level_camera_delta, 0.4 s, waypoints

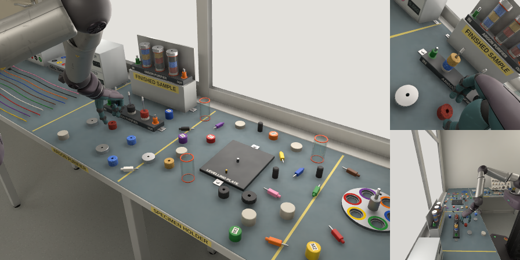R -320 619 1045, 0 100 0, 49 0 87, 38, tips 15 20 124, 24 73 125, 6 73 125, -10 40 66, -21 39 60. Base. Camera 665, -2 55 84, 100 4 0

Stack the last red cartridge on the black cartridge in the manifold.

R500528500500500500489t500505500i500494500m500494500r500500500l500501499 B500500500
